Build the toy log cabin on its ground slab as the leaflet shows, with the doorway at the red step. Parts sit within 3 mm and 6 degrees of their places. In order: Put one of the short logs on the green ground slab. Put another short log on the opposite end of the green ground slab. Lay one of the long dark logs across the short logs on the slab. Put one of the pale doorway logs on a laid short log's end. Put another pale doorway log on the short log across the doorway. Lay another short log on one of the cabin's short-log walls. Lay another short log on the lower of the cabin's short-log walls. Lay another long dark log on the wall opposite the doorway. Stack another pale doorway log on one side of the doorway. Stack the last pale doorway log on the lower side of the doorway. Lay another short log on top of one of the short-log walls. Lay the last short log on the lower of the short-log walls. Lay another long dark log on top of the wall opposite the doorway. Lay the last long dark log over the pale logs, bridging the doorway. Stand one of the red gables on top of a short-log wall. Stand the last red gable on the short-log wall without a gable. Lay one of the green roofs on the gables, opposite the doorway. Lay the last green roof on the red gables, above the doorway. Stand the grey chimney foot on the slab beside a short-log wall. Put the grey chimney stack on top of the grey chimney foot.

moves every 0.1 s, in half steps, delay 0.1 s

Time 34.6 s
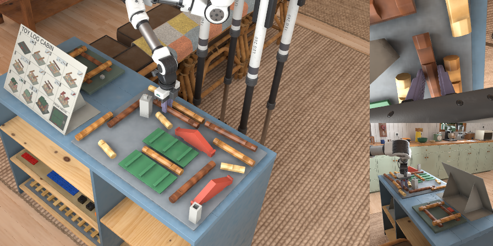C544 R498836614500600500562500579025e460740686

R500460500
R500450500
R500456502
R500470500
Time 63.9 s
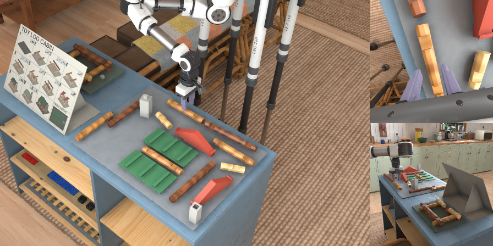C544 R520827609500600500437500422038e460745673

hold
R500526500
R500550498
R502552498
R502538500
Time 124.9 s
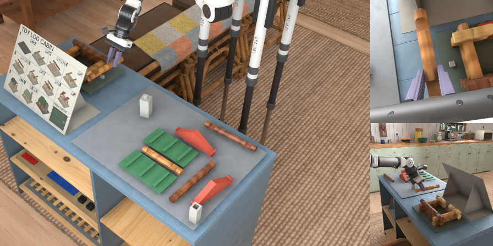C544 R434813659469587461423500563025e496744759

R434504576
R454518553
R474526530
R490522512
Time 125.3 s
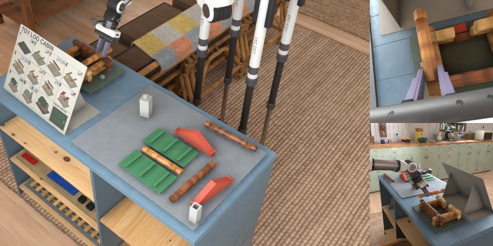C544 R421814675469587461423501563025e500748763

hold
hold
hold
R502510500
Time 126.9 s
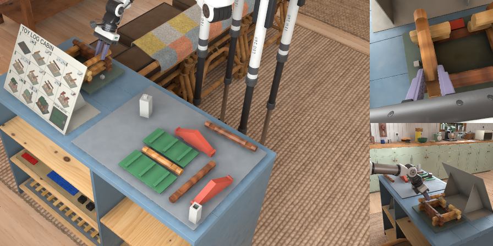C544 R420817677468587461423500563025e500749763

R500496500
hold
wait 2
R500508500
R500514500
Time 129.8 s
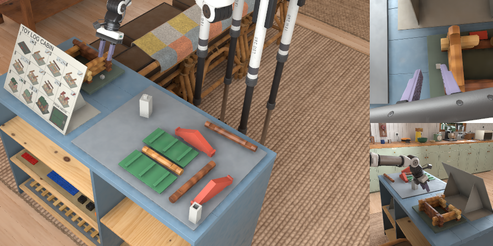C544 R429809661478589461413500549029e495743759

R562496399511466496500
R562496399509466495500
R564494400509468495500
R562494399511468496500
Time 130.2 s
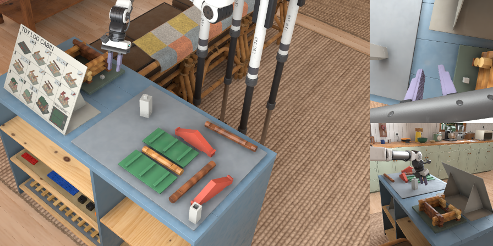C544 R442808640490592463404500527028e482739746

R562492399511466498500
R562492399510466500500
R562492401510466500500
R560494401510466500500
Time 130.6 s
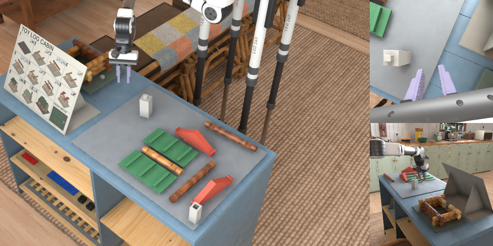C544 R455806618499595470400500503028e470737727

R560496401510466500500
R558502401510468502500
R558512403510468504500
R560522403510468504500
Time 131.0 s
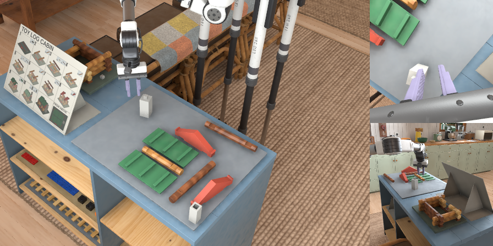C544 R466806597505597477402500480028e462736703

R559528405510468504500
R557530404510468504500
R555532404510468504500
R555532404509468506500
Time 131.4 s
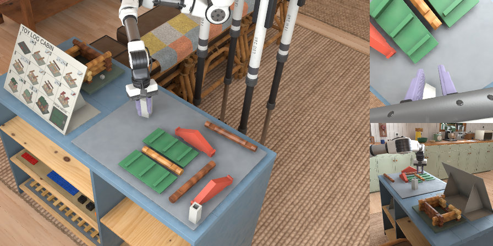C544 R478812577507599486409500458028e461738677

R557532404507468505500
R557532404507468507500
R555532404507468507500
R555534404507468507500
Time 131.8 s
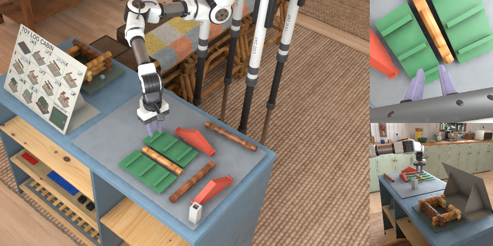C544 R490818557505600494422500438028e467744651

R553534406507468507500
R547534419505474507500
R533536441503480507500
R518528465
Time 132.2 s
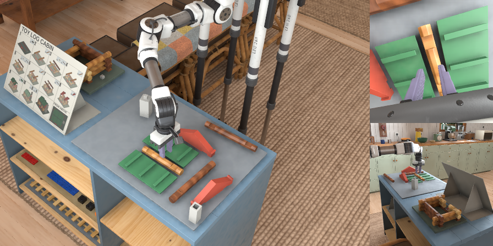C544 R500825539501600500436501423028e481750628

R507514485500496502500
hold
hold
hold
R498510500
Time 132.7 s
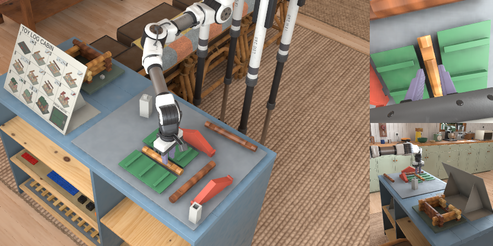C544 R502828536500600500438500421028e485753623

R500520502
R500528502
R500528500
R500526500
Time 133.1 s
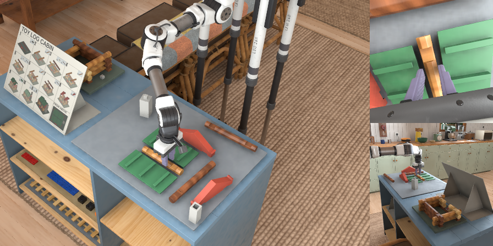C544 R501831536500600500438500421028e485754623

R502522500
hold
hold
hold
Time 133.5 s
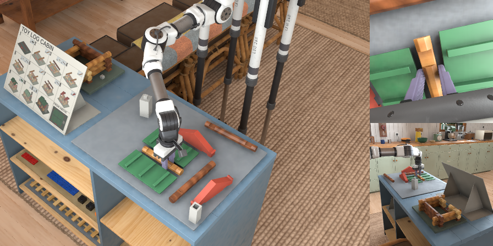C544 R502836536500600500438500421028e486757622

R500500500500500500472
hold
hold
hold
hold
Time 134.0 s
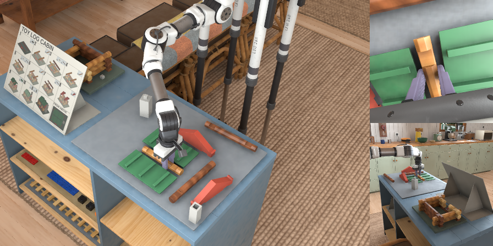C544 R502836536500600500438500421025e486757622

hold
R500494500
R500482500
R498466500
R498452500
R500452500
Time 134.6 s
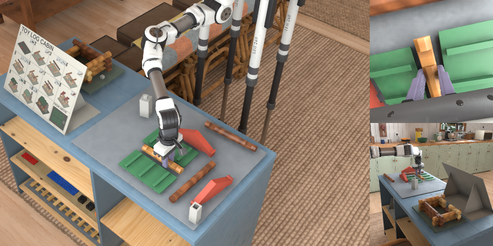C544 R502832536500600500438500421025e485755623

R500464500
R500480500
hold
hold
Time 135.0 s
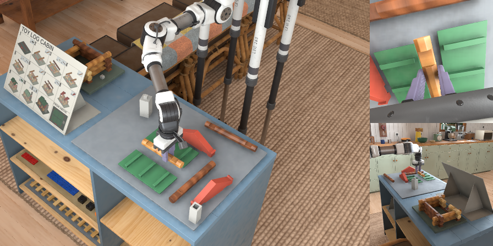C544 R502825536500600500438500421025e485751623

hold
R489492518500504500500
R475484540500510500500
R456472565498518500500
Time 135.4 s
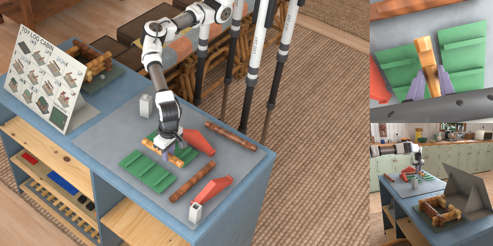C544 R501824537500600500438500422025e484750624

R447468584500522500500
R441464595502526500500
R440464597502526498500
R440464597500526498500
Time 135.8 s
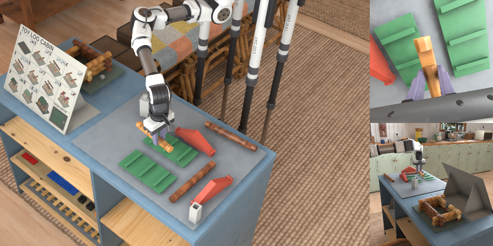C544 R491818553500600499427499432025e472744640

R438466597500526500500
R440468597502526500500
R438472599502528500500
R438484601502528498500
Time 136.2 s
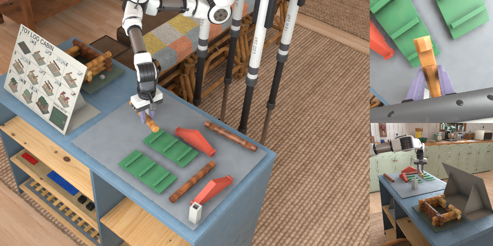C544 R479811573500600499415499447025e464737662

R436492600502528500500
R436498600502526500500
R434500598500526500500
R434502598500528498500
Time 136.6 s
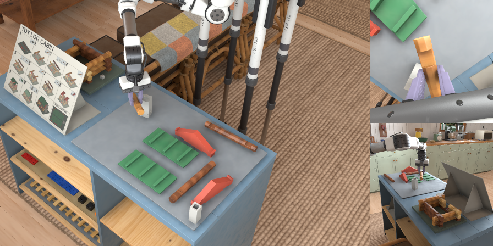C544 R466809594500600500407499464025e462732683

R434500598500528500500
R432500598502528500500
R432500598502528500500
R430500595500528500500
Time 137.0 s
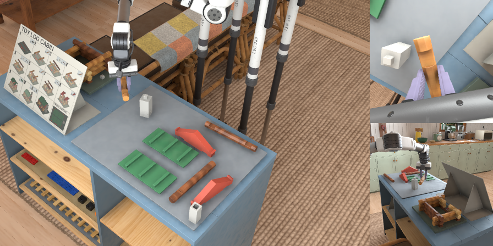C544 R453809615500600499401500483025e463731703

R429500593500526500500
R427500593500526500500
R425500592502528500500
R423500590502528500500
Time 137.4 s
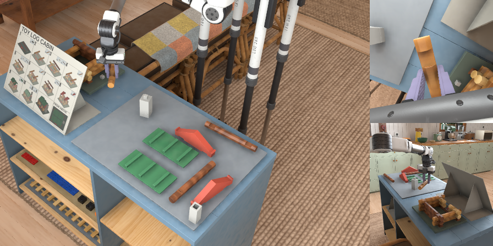C544 R438809635500600499400500503025e468731718

R422500588502528500500
R420500587500526500500
R416500585500526500500
R414500582500528500500
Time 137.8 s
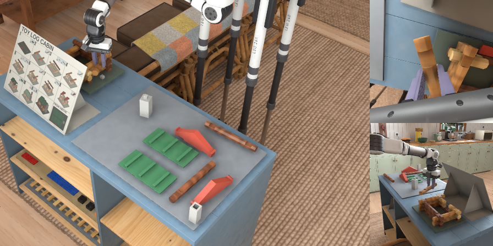C544 R422809654500600500403500522025e472732728

R415500580502528500500
R413502578502526502500
R410504576502526502500
R406506573500526502500
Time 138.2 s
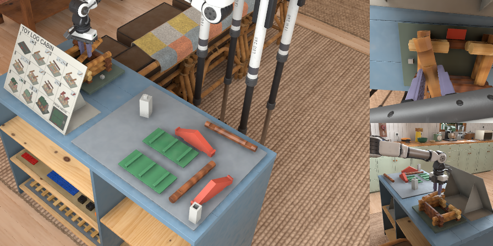C544 R405809671500600500409500541025e472735730

R407510569500526500500
R410514563502524500500
R417518555502522500500
R439526538502516502500
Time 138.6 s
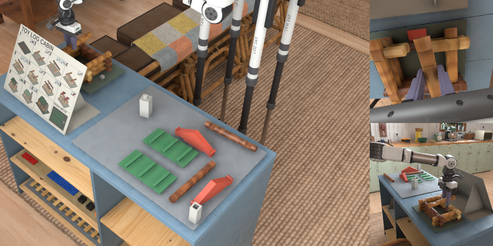C544 R386811686501600500418501557025e468742724

R464532520502510502500
R484524507
hold
hold
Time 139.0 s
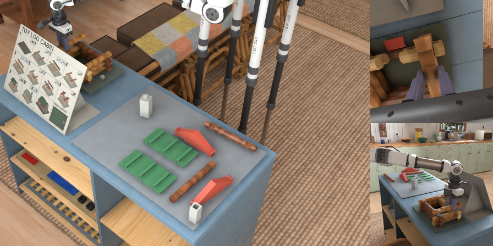C544 R378816692500600500423500564025e464748717

hold
R500506498
R500514498
R500518498
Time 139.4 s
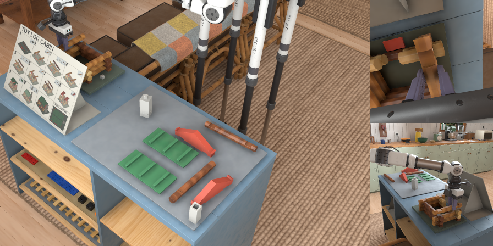C544 R378817692500600500423500564025e464748718

R500514500
R500512500
R500514500
hold
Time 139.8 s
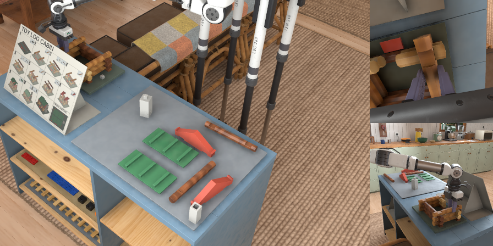C544 R378820692500600500423500564025e464750717

hold
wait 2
R502500500
hold
R502500500500500500512
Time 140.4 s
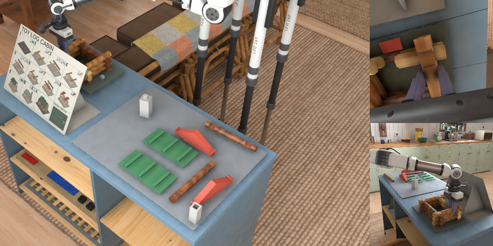C544 R378820692500600500423500563025e464750717

hold
hold
hold
R500496500
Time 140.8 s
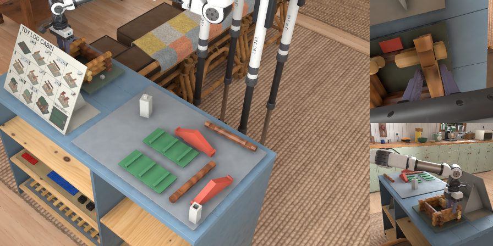C544 R378820692499600500423499563037e464750718

R500478500
R502456498500498500500
R514448490500496500500
R532454481500492500503
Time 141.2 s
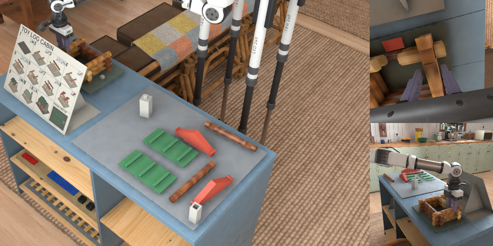C544 R378816692500600500422500563037e464748718

R559472466500486500500
R581488453498480500500
R595498444498478498500
R602500441500476498500
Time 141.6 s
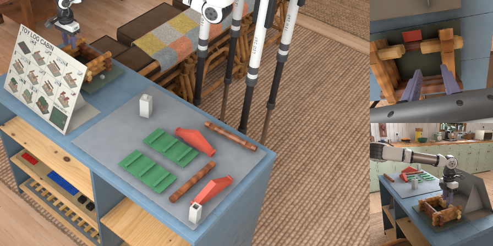C544 R389810685499600500417499556037e469740726

R602502439500476500500
R602502439498476500500
R602502439498476498500
R602502439500474498500
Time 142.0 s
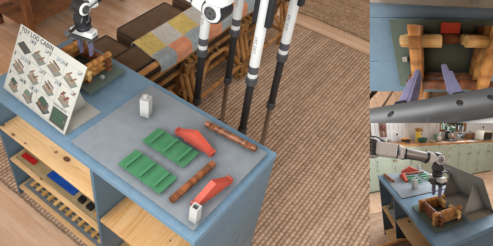C544 R409811673499600500409499541040e474734733

R602504439500474498500
R602506439498476500500
R600506438498476500500
R600508438500476498500
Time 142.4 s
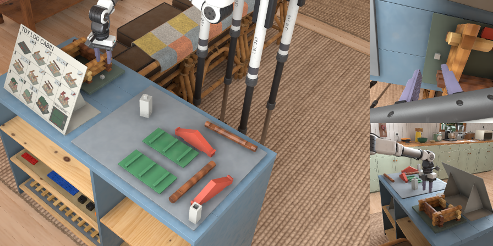C544 R430812660499600500403499524040e476731734

R600510436500474498500
R600512438498476500500
R600510438498476500500
R600510440500476498500
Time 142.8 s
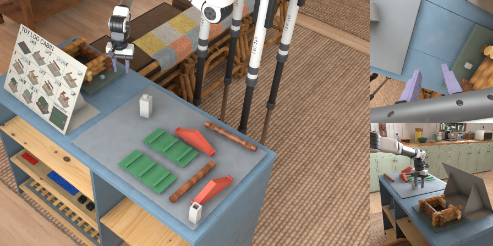C544 R450814646499600500400499507040e474729730

R600510438500476498500
R600510438500476500500
R600508440500474500500
R600508440500474500500
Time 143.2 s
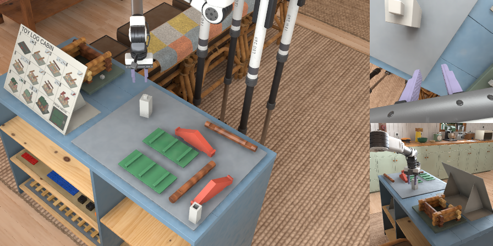C544 R471816633500600500401500489040e469728719

R600510438500476498500
R600510438500476498500
R600510440500476500500
R602510441498476500500
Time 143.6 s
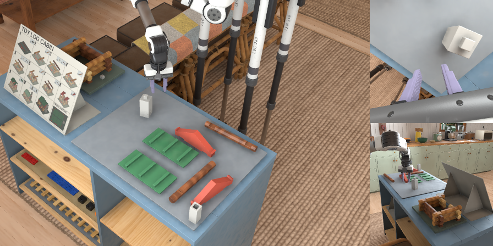C544 R491818620500600500404500472040e463729700

R602510441498476500500
R600508438500476498500
R600508438500476498500
R600508438500476500500
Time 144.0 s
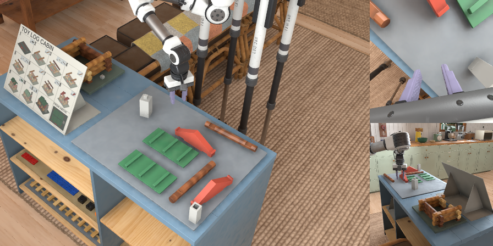C544 R512820607500600500410500455040e462731676

R600510440500476500500
R600510440500476500500
R600510440498476500500
R600508438498474500500
